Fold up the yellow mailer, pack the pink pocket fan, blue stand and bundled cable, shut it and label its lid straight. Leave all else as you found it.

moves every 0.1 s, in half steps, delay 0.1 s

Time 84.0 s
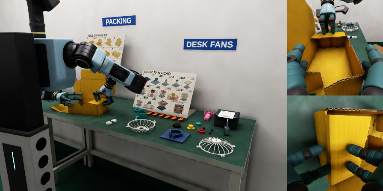C514 R430598582463592513412460527037t519474611i519527611m481528612r481484603e491548511 L385593589595508470470509405112t519566631i519434631m481433630r481565631e287562551

R501564504480500455500i500491496m500490496r500501503 Lr500499501
R501572504481500459500t500501500i500495499m500497499r500497505 Lm500502501
R501506510498500500500t500501499i500496498m500497498r500497506 L501506510498500500500
R496502512501500508500r500494507 Lm500504502
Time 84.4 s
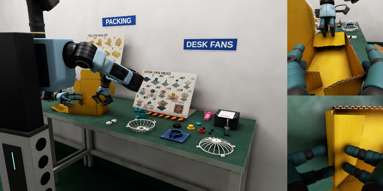C514 R432600581483598509407481530028t519477609i519522609m481521609r481492601e487548517 L385593588595509470470509405112t519566631i519434631m481431630r481566631e287562552

R496502512500498512500i500498499m500499499r500490507
Ri500500501m500501500r500489507 Lm500504502r500497501
Rt500500501m500502501r500489507 Lm500504501
Rr500487508 Lm500504501
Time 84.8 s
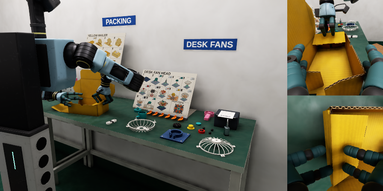C514 R431599583478597510407476529026t519478609i519521608m481521608r481487603e488548516 L385592590595508471470510405112t519566631i519434631m481433631r481566631e286562551

Ri500501502m500501501r500486509
Ri500501502r500485510
Rr500484510 Lr500497500
Rr500482511
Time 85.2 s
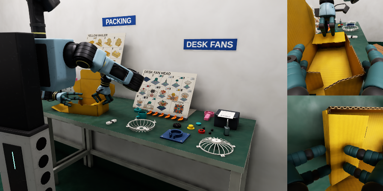C514 R431599583478597510407476529027t519478609i519521609m481522609r481485603e488548516 L385592590595508471470510405112t519566631i519434631m481434631r481566631e286562551

Rr500481511
Ri500501501r500480511
Rr500480512 Lm500504501r500499501
Rr500479512
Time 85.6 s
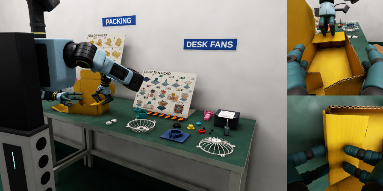C514 R431599583478597510407476529027t519478609i519522609m481522609r481475610e488548516 L385592590595508471470510405112t519566631i519434631m481434631r481565631e287562551

Ri500501501r500495504
Rr500506496
Rr500510494 Lm500502501
hold
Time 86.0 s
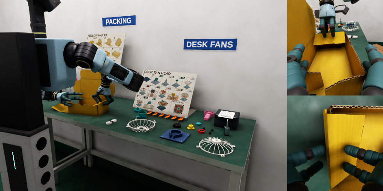C514 R431600583478597509407476529028t519478609i519522609m481522609r481473612e488548516 L385592590595508471470510405112t519566631i519434631m481435631r481567631e286561551

R500502500501500506500t500496500i500505502m500504501r500501498
R498498502503498523500i500506502 Lm500502501r500497501
R498496502505498537500t500495502i500508503m500505502r500496501 L500506500
R498496502510498546500i500506503 L502504502
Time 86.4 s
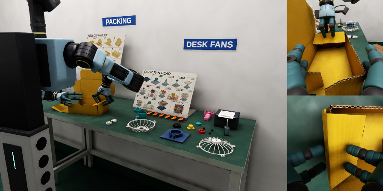C514 R431600583469595510410468528036t519474610i519527611m481525610r481475610e489548513 L385592590595508471470510405112t519566631i519434631m481434631r481566631e286561551

R498498502514498546500t500497502i500506503m500503502r500497502 L501504504
R498500502513500542500m500503503r500498502 L501502506r500497502
R498502500510500532500t500499501i500501500 L501502506m500501501
Ri500499499
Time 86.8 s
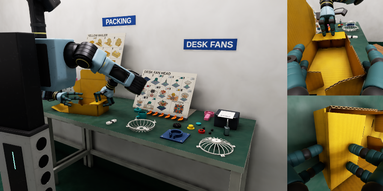C514 R430599583448584515419446525041t519472612i519530614m481528612r481472612e491550506 L385592590595508470470509405112t519566631i519434631m481435631r481567631e287561551

hold
R498502500501500504500 Lr500496501
hold
Lr500496501
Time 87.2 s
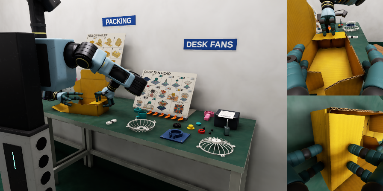C514 R430599583445582516422443525040t519472612i519528613m481529613r481472612e491551505 L385592591595508470470509405112t519566631i519434631m481435632r481566631e287561552

Lm500501500
R500500498 Lm500501500
L502500502m500501500
Rm500500499 L501498504m500499500
Rm500499499
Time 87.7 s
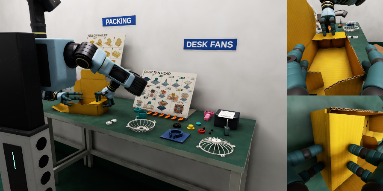C514 R430599583445582516422442525040t519472612i519528613m481529613r481472612e492551505 L385592591595508470470509405112t519566631i519434631m481435631r481565631e287561552

L502500502r500498501
hold
Lm500502501
Lr500498501
hold
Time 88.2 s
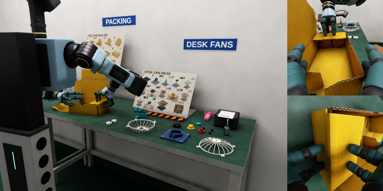C514 R430599583445582516422443525040t519472612i519528612m481528613r481472612e492551505 L385592591595508470470509405112t519566631i519434631m481433631r481566631e287561552

Lm500503501
L502498500
R498500500501502496500t500502499i500498499m500497499r500502499 L502496500m500503500
R496500501498504488500t500504499i500494498m500494498r500506498 Lr500498501
R494504501495504475500
R496512501490504464500t500503499i500495498m500495498
R498522502486502456500t500502498r500504498
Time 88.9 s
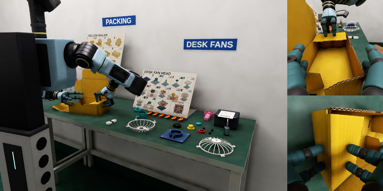C514 R429600584451586516418449527034t519475612i519525611m481524611r481475611e491550508 L385591592595508470470508405112t519566631i519434631m481434631r481566631e287561552

R500530500484500452500
R502534498484500452500i500498499m500498499
R504538499486500454500 Lr500497500
R504538497487500460500
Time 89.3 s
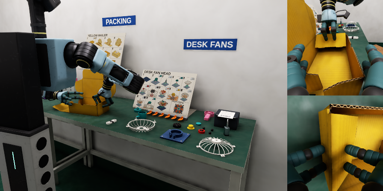C514 R430604584474596509409472530030t519477610i519523610m481522610r481477610e486550516 L385591592595508470470508405112t519566631i519434631m481434631r481566631e287561552

R506538497490500468500t500504498i500495497m500496497r500505497 Lm500501501
R507534495491500477500t500505498m500496497
R506530497494500481500t500505498i500495497m500495497r500506497 Lr500499501
R506524497496500485500t500504498i500495498m500496498r500505498
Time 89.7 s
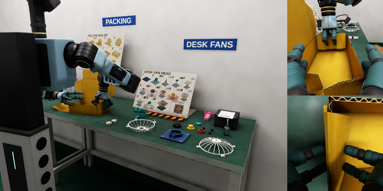C514 R431610583490599503406490531023t519480608i519519607m481519607r481480608e482551521 L385591592595508471470508405112t519566631i519434631m481434631r481565631e287561552

Rm500496499r500505498 L500500498m500502501r500500501
hold
Ri500496500m500497500r500505499
Rt500502499m500497499r500504499
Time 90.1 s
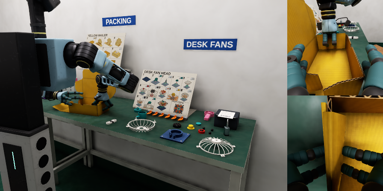C514 R432612583496600502405495532018t519483607i519517605m481516606r481483606e481551522 L385591592595508471470508405112t519566631i519434631m481433631r481566631e287561552

Rm500497499r500505499
Rt500503499i500496499m500496499r500505498 Lm500503501r500499500
Rt500502499i500497500m500498500r500504499
Rt500500499i500498500m500499500r500502499
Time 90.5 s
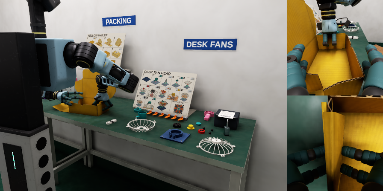C514 R432612583496600502405496532015t519484607i519516605m481515606r481484606e481551522 L385591592595508470470508405112t519566631i519434631m481434631r481566631e287561552

Rt500499500i500499500r500501500
Ri500501501m500502501r500500501 Lm500502501
Rt500499501 L501486496
L499468494
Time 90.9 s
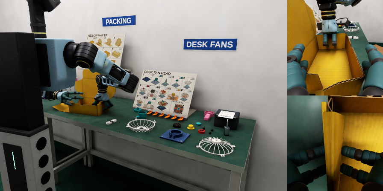C514 R432612583496600502405496532017t519483607i519516606m481516606r481483606e481551522 L385591592595508470470508405112t519566631i519434631m481435631r481566631e287561552

Rt500501500i500499500m500499500r500502500 L499448490
Ri500497500m500497499r500504499 L496438487t500497500i500503500m500502500
R502504498500500500500t500505496i500492496m500492495r500509495 L484448498508504503500t500488500i500512500m500510499
R504506499499500496500t500507495i500489493m500489493r500512492 L470466512519506509500
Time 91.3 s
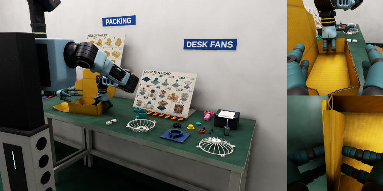C514 R432612583496600502405496532016t519484607i519516606m481515606r481484607e481551522 L385583591595509470470508405108t519562632i519437631m481438632r481566631e283558552

R506508499497500494500i500489493 L454482528530510514500t500490499i500511499m500509499
R506508499497500492500t500508495i500488493m500488493r500512493 L443492539538512517500t500490499i500510499m500510499
R506512499 L434494544542512520500t500489498i500511499m500511499e479454523
R504518499499500496500i500491495r500510495 L434496546544514520500t500489494i500511494m500512494e481454524
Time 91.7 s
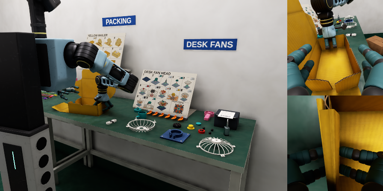C514 R433613583500600500405500532007t519488606i519511604m481511605r481488604e480551523 L376581596592522468463522410080t519548631i519451631m481451631r481565631e279552555

R502524498499500496500t500505496m500492495r500509496 L434496544544514522500t500495501i500509501m500507501r500489502
R502528500t500504497i500494497m500493496r500507498 L436498544544516522500t500499500i500502499m500502499r500498500
R500532500498500498500i500496498m500495498r500505500 L440500541544516520500t500499497i500502496m500502496r500489500
R500534500498500498500t500503498m500496498r500505500 L449504538542518518500i500501495r500491499
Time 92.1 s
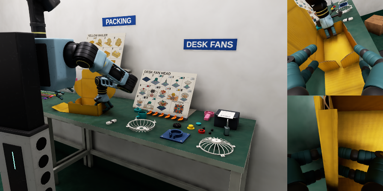C514 R433614583502600500405502533004t519489606i519508602m481509603r481490602e479551524 L366581602586540468453538420068t519542629i519458629m481458629r481560632e277545557

R502534498t500502498i500497500m500497499 L457506533542520516500r500490499
R502530498i500498500r500505499 L464508530542524516500r500490499
Rt500501499i500499500m500499500r500502499 L469510524542526516500r500490496
R502526498t500499500i500501500m500501500r500499500 L471510522540526515500t500497499i500505499m500505499r500492498
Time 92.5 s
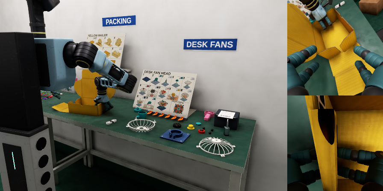C514 R433615583503600500406502533004t519488606i519508602m481509602r481489603e479551524 L359583606578554470441550437065t519541625i519459625m481460625r481547631e276543559

R502522498t500498500i500503501m500503501r500497501 L475512519540526515500t500490498i500516497m500515497r500485501
R502520498496500498500t500496500i500505501m500504501r500496501 L478512517541528513500t500501500i500499500m500499500r500496495
R502522498t500493501i500510503m500509503r500492503 L482516516541528513500
R502524498t500492502i500510505m500512506r500490505 L484518516539530513500t500506501
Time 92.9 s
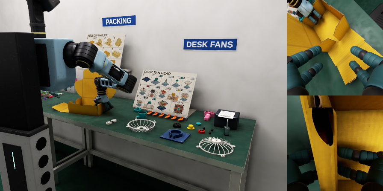C514 R433616583503600500405503533014t519483607i519513603m481513603r481485604e478552524 L354585609570566472429557458058t519538624i519464624m481464624r481538627e276541560

R502526498t500495502i500508505m500509505r500493505 L486522514539530513500
R502530496i500505504m500505504r500497504 L488524513537532513500
L491528511537534511500r500501500
Rt500503501i500498502m500498502r500502501 L495532509535534513500
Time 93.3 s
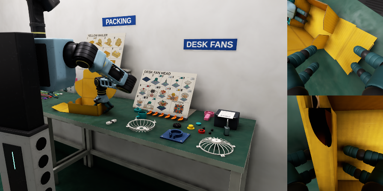C514 R433616583503600500406503533026t519478609i519521608m481522608r481478609e478552524 L352589611560576476420558483065t519541625i519459625m481460625r481540624e277541561

R504524497498500500500t500510500i500496501m500490501r500510500 L497536510535536513500
R504516497t500505500m500495501r500505500 L499538508533536512500
R504514497t500505500i500496501m500495500r500505500 L501544508533538512500
R504514497498500500500t500503500i500495500m500496500r500504500 L503550506531536512500
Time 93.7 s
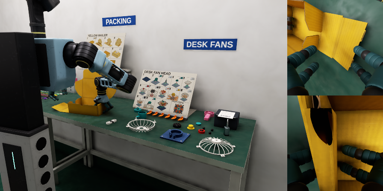C514 R433616583503600500405503532016t519485609i519517609m481516609r481484609e478552524 L351595613551583479416554509065t519541625i519459625m481459625r481541625e279543562

Ri500495500 L504564502525530509500
Rt500503498i500496497m500495497r500504497 L504576501517520506500
Rt500506495i500492493m500491493r500509493 L504566499
Rt500507494i500491492m500490492r500510492 L502542496506504503500
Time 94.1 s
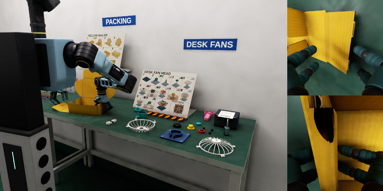C514 R433616583503600499405503532008t519487608i519512607m481511607r481488608e478552524 L351606613545587482417548526065t519541625i519459625m481459625r481541625e281546563

Rt500505496i500495496m500494495r500507495 L502518498
Rt500505497i500497499m500495497r500507496
Rt500504498i500498500m500496498r500505497
Ri500499501m500497499r500505498
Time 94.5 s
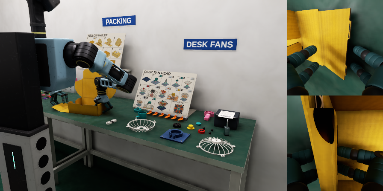C514 R433616583503600499405503532005t519488608i519510606m481510607r481489608e478552524 L351608613544588484416547528064t519540624i519459625m481459625r481539624e281546563

Rt500503499i500500501m500498499r500503498 Lr500502501
Rt500502499i500501501m500499500r500502499 L505500493497498492500r500503501
L510498487496496485500
Rt500501499i500502501m500499500r500501499 L513496479493492477500
Ri500502501m500501500 L515494476491490473500
L521492479490492466500
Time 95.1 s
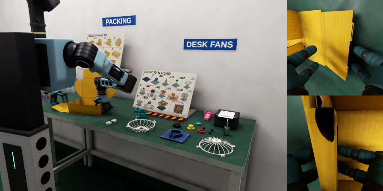C514 R433616583503600499405503532007t519488609i519511607m481510608r481488608e478552524 L352607612550585483419553525065t519540625i519459625m481459625r481540625e279546560

Ri500500501m500499500 L529492482487496458500r500503500
Rt500502499i500499500m500498499r500502499 L534490484484498452500
Rr500503499 L538490487483498447500t500502502i500499502m500499502r500504502e514530488
L538490489483498447500t500502503r500504503
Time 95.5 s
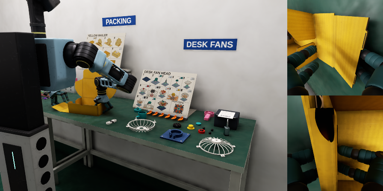C514 R433616583503600499405503532007t519488609i519511607m481511608r481488608e478552524 L356605609567571480432570520065t519541625i519459625m481459625r481541625e279549557

L536488489484498450500t500503505i500498504m500498504r500505505
Rr500502499 L527486491487500458500t500503504
Rm500499500 L521484493490500468500t500504504m500499503r500505504
L517470494493500477500r500505503
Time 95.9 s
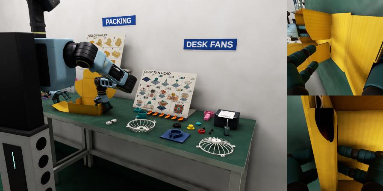C514 R433616583503600499405503532007t519488609i519511607m481511608r481488608e478551524 L361603607583551476451586514069t519543629i519457628m481457628r481543629e282554556

Ri500501500r500501499 L515452492494500483500i500500501
L522434489494500483500r500500501
L532422484494500483500t500497501i500504500m500504500r500495501
L547424480494500481500t500490500i500513499m500513499r500485500
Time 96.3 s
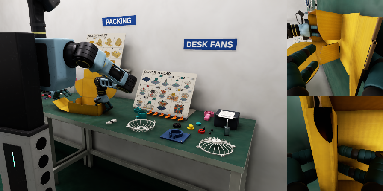C514 R433616583503600500405503532008t519488609i519512607m481511608r481488608e479552524 L364595606587542474460591511074t518547631i519457629m481457629r481547631e281553555

L560430475494500481500t500483499i500523497m500523497r500474498
L568444473494500481500t500487499i500516498m500516498r500481498e506508499
L570458471494500483500t500497499i500503497m500503497r500495499
L560472475496500487500t500504500i500494498m500494498r500503499
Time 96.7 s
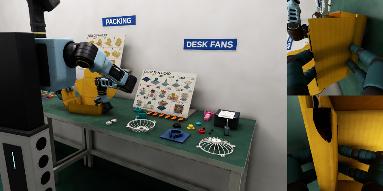C514 R433616583503600500405502532008t519488609i519512607m481511608r481488608e479552524 L373585603591533474468594509042t519533631i519475627m481474628r481530631e281554555

L549486482495500489500
L528502487t500501500i500496498m500497498r500500499
L513520496t500498500i500500499m500501499r500497499
L502534498500500500500t500496499i500503498m500503498r500495498
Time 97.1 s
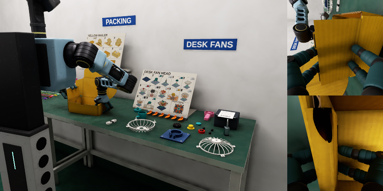C514 R433616583503600500405502532008t519488609i519512607m481511608r481488608e479552524 L380582600592528473473596507054t518539631i519468625m481468626r481535630e284556555

R500514498 L500544500502500502500t500495499i500504498m500505498r500494498
L504548499501498506500t500495499i500505498m500506498r500494498
Ri500499500r500502499 L508548497503498508500t500497499i500506497m500506497r500494498
Rm500499499 L513544494502500512500i500507497m500507497r500495498
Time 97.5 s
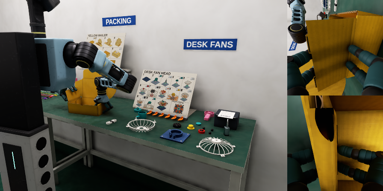C514 R433616583503600499405503532008t519488609i519512607m481511608r481488608e478552524 L379588600592529473472596508039t519527628i519471623m481471624r481529628e285558554

L519540492506500515500t500506500i500505497m500506497r500495497
L521532493508500519500t500509501i500504497m500505497r500495497
L523524491509498523500t500512501i500504496m500505496r500495496
L525522491510500532500t500515503i500501497m500502497r500499497
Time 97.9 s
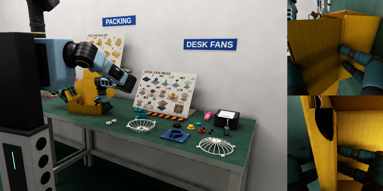C514 R433616583503600499405503532007t519488609i519511607m481510608r481488608e478552524 L380592600589537474464593510022t519514622i519476620m481476621r481523625e285557556

L527522491511500540500t500520505i500496500m500497500r500506500
L525522491512500546500t500522505i500492501m500493501r500511501
L523524493514498550500t500520506i500494502
L523530493516498550500t500520505i500497500m500498500r500506499
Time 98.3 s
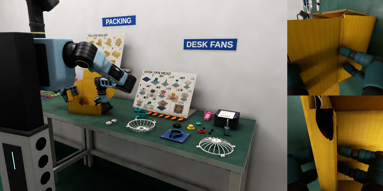C514 R433616583503600499405503532007t519488609i519511607m481510608r481488608e478552524 L382592599579556476446583516027t519515619i519471619m481470620r481528624e285553561

L521534493516498550500t500514498i500504494m500504494r500498492
L519538494514498544500t500510496i500504493m500505493r500497489
L515540496511498538500t500513495i500504493m500505492r500497489
L508538497508498531500t500514499i500504495m500505494r500499493
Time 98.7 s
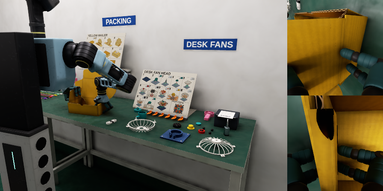C514 R433616583503600499405503532007t519488609i519511607m481511608r481488608e478552524 L384594599562576482427564522031t519517611i519469614m481469615r481528617e288551566

L506538499506498529500t500513500i500505495m500506494r500498496
Ri500501500 L502542500508498533500t500513503i500504496
R501502504 L501502504497500494500i500504496m500504495r500498498
Lt500514503i500502497m500503496
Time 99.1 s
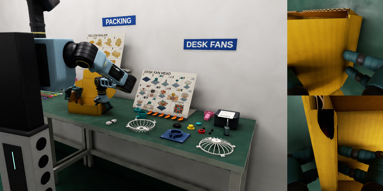C514 R433616583504600499405504532007t519488609i519511607m481511608r481488608e478552525 L385595599548587486417550525029t519520607i519475610m481474610r481527611e292550569

R499502504500500500500t500501499 Lt500514503
Lt500513503i500499500
Li500498502m500499500
Rt500502499i500499500 Lt500513503m500499501
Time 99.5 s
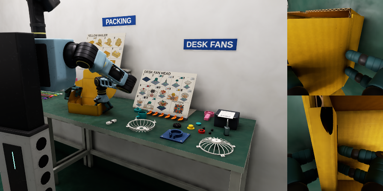C514 R433615583504600499405504532008t519488609i519512607m481511608r481488608e478552525 L385594599555582483422558523031t519524608i519477607m481477606r481526610e290550568

Lt500514504m500498502
Rm500498499r500502499 L498506500t500515505i500498502m500497503
R500504500t500502499 L496498498502502500500m500497503
L493490495502504502500t500513502i500497503m500495505r500502502
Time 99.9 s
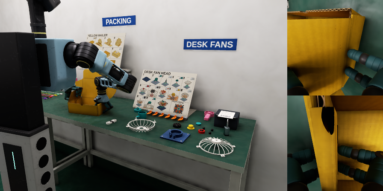C514 R433615584504600499405504532007t519488609i519511607m481511608r481488608e478551525 L385595599556581483422558524038t519529613i519475610m481476608r481526610e290550567

L497482496t500508500
L501478496t500503501i500495505m500494506r500504504
Rm500499499r500501499 L505476495500502498500t500500499m500497503
Ri500501501m500499500 L507476495499502496500t500504503i500493505m500494504r500508506
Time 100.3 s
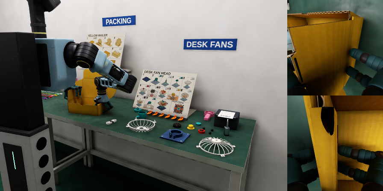C514 R433615584504600499405504532007t519488609i519511607m481511608r481488608e478551524 L384592599555582483422557525044t519531614i519471613m481470614r481529613e289549568

Rt500501500 L506474497497500492500t500505503i500496503r500507505
L504470499495500489500t500508506i500493505m500493505r500511507
L502468498494500483500t500508506m500494505r500508506
Rt500501499m500500499r500501500 L500468498493500475500t500509508i500494506m500494507r500505506
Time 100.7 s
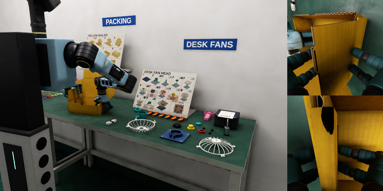C514 R433615584504600499405504532008t519488609i519512608m481511608r481488608e478551524 L385588598558579482425561525057t519537619i519464618m481465618r481538620e288549568

Ri500501500 L496472499488500466500t500506507r500501504
Rm500501500 L492476501485500458500r500499502
Rm500499500 L488482502484500454500t500500502r500498500
L485488504484500452500t500498500r500497500
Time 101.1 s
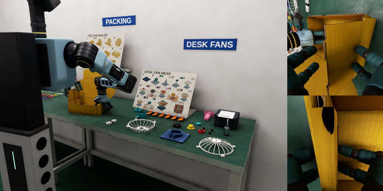C514 R433615584504600499405504532009t519488609i519513608m481512608r481488609e478551524 L385583598571567477437575521070t519545627i519460623m481460624r481542624e285549563

Ri500499500m500498499r500502499 L485492504484500452500t500497499
Rt500502499 L483496504484500452500t500496499r500499500
L483500506484500452500t500496499
L483504506486500454500t500496499
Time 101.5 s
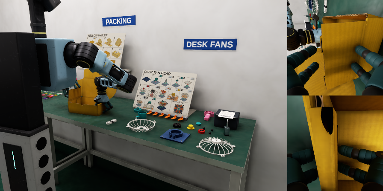C514 R433615584503600499405504532008t519488609i519512608m481511608r481488609e478551524 L383581599585544472458590514067t519543626i519459623m481460624r481540624e283554558

Rt500501499m500499500r500501499 L488504502490500466500t500496498
hold
Ri500501500m500500501 Lt500497498
Rt500501500
